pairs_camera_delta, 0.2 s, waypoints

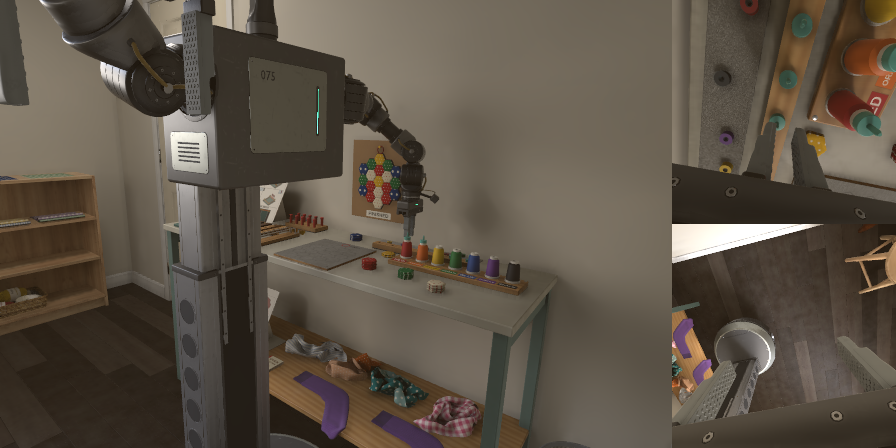R -147 -90 277, -2 98 22, -62 16 -77, 110. L 260 33 1451, -2 98 21, -62 16 -77, 18. Base. Camera 1226, 2 -98 -22

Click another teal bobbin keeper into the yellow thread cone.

R: position x=+1 y=+1 z=-1 | L: position x=-3 y=+8 z=+13 rotation rx=+0.2 ry=+0.0 rz=-0.1 | base forward=+0 left=+0 turn_left=+0.0
